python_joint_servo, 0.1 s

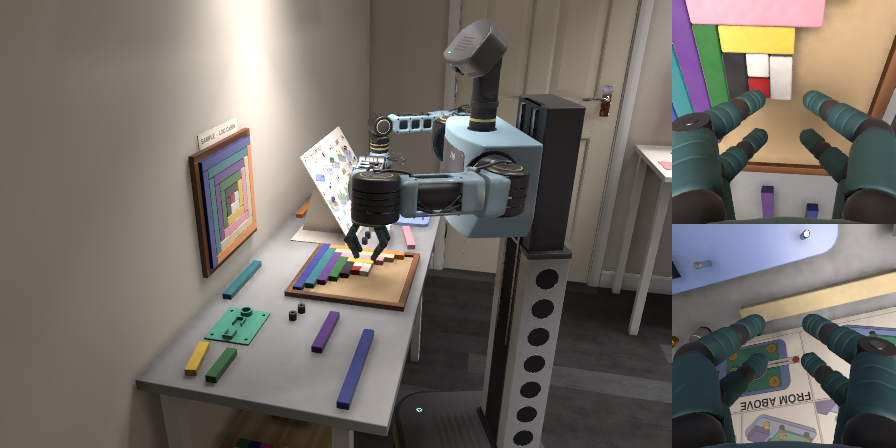R joints 94 124 -94 137 88 -91 -46, 243 -439 90, 0 0 -100, 51 86 0, 28, tips 19 -22 131, 19 22 131, -19 23 131, -19 -23 131. L joints 94 21 -97 121 88 -83 83, 324 3 79, 4 -1 -100, -96 29 -4, 28, tips 18 22 131, 19 -22 131, -19 -22 131, -19 22 131. Torso joints 629. Base. Camera 442 1252 675, -3 -92 -38, -100 4 -1
right.servo_j([1.644, 2.171, -1.643, 2.396, 1.535, -1.596, -0.809])
right.gripper.move(0.028)
right.move_thumb(0.019, -0.022, 0.131)
right.move_index(0.019, 0.022, 0.131)
right.move_middle(-0.019, 0.023, 0.131)
right.move_ring(-0.019, -0.023, 0.131)
left.servo_j([1.649, 0.373, -1.694, 2.116, 1.538, -1.447, 1.449])
left.gripper.move(0.028)
left.move_thumb(0.018, 0.022, 0.131)
left.move_index(0.019, -0.022, 0.131)
left.move_middle(-0.019, -0.022, 0.131)
left.move_ring(-0.019, 0.022, 0.131)
torso.move(0.629)
base.move(0.000, 0.000, 0.000)

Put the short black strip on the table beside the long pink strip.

right.servo_j([1.645, 2.172, -1.643, 2.397, 1.535, -1.596, -0.809])
right.move_ring(-0.019, -0.022, 0.131)
left.servo_j([1.637, 0.370, -1.685, 2.084, 1.582, -1.456, 1.416])
left.gripper.move(0.029)
left.move_middle(-0.019, -0.021, 0.131)
left.move_ring(-0.019, 0.023, 0.131)
